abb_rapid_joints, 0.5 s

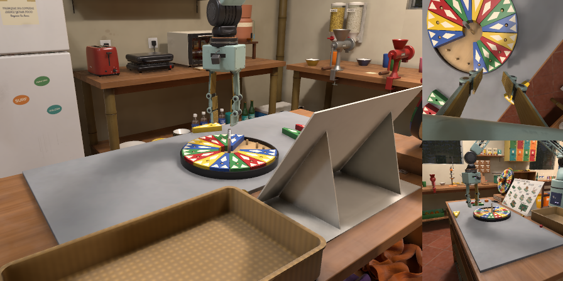R joints 7 55 86 0 40 -122, 910 -113 101, -1 0 -100, 91 41 -1, 62. Torso joints 249. Base. Camera 6 592 431, 76 -55 -34, -59 -81 -1
MoveAbsJ [7.3,54.9,85.6,0.0,40.2,-121.5], vmax, fine, tool0;
g_MoveTo 61.7;
Set_torso [249.3];
Set_base [0.0,0.0,0.0];

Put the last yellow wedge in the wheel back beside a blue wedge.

MoveAbsJ [7.4,64.2,62.4,-0.1,53.3,-91.5], vmax, fine, tool0;
Set_base [-0.1,0.0,0.0];
